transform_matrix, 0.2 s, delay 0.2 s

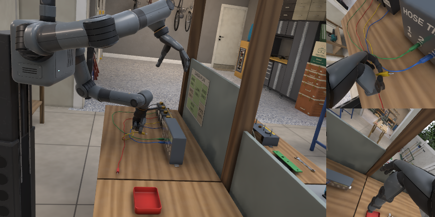R 585 22 511, 0 0 -100, 100 0 0, 96, tips 17 -13 122, 29 106 123, 6 107 125, -18 107 121. L 457 245 76, 3 -40 -91, 28 -87 40, 0, tips 16 -34 107, 25 -55 108, 6 -45 63, -14 -43 56. Base. Camera 590 -1208 705, -1 95 -30, 99 5 13
right matrix: 0.000 1.000 0.000 0.585 1.000 0.000 0.000 0.022 0.000 0.000 -1.000 0.511; gripper: 0.096; thumb: 0.017 -0.013 0.122; index: 0.029 0.106 0.123; middle: 0.006 0.107 0.125; ring: -0.018 0.107 0.121
left matrix: 0.959 0.282 0.032 0.457 0.270 -0.874 -0.403 0.245 -0.086 0.395 -0.915 0.076; gripper: 0.000; thumb: 0.016 -0.034 0.107; index: 0.025 -0.055 0.108; middle: 0.006 -0.045 0.063; ring: -0.014 -0.043 0.056
base: 0.000 0.000 0.000

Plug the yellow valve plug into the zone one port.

right matrix: 0.000 1.000 0.002 0.585 1.000 0.000 0.000 0.022 0.000 0.002 -1.000 0.511
left matrix: 0.843 0.528 0.105 0.462 0.511 -0.722 -0.467 0.286 -0.171 0.447 -0.878 0.064; thumb: 0.019 -0.046 0.101; index: 0.024 -0.043 0.101; middle: 0.006 -0.044 0.064; ring: -0.013 -0.043 0.056
